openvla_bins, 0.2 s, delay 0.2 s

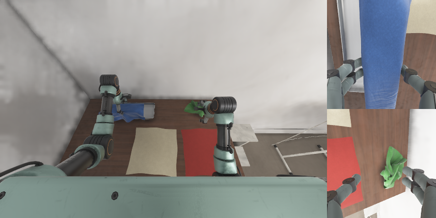R 232 22 677, -5 17 98, 0 -99 17, 80, tips 0 -49 146, 12 48 147, -12 48 147. L -276 -8 749, -1 57 82, 0 82 -57, 65, tips 0 42 145, 12 -40 147, -12 -39 147. Base. Head 0 55. Camera 1559, 1 -57 -82

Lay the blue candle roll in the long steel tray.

128 128 129 128 128 128 161 128 128 128 128 128 128 128 128 128 128 128 128 128 128 128 101 128 128 128 128 128 128 128 128 128 130 127 128 128 128
